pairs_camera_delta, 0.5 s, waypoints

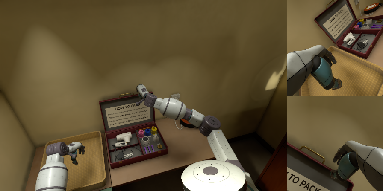R -36 -18 1485, -17 24 96, -24 -95 19, 30, tips 21 33 153, 30 83 154, 5 83 154. L -448 429 1206, 2 82 57, -17 56 -81, 66, tips 22 -15 154, 30 -101 155, 5 -101 154. Base. Camera 1249, -3 -82 -57

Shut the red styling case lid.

R: position x=-15 y=-2 z=+10 rotation rx=+1.4 ry=+0.4 rz=+0.6 grip=+1 thumb thumb_x=+0 thumb_y=+0 thumb_z=+0 index index_x=+0 index_y=+0 index_z=+1 middle middle_x=+0 middle_y=+0 middle_z=+1 | L: position x=+1 y=-1 z=+0 thumb thumb_x=+0 thumb_y=+0 thumb_z=+0 index index_x=+0 index_y=-1 index_z=+0 middle middle_x=+0 middle_y=+0 middle_z=+0 | base forward=+0 left=+0 turn_left=+0.0
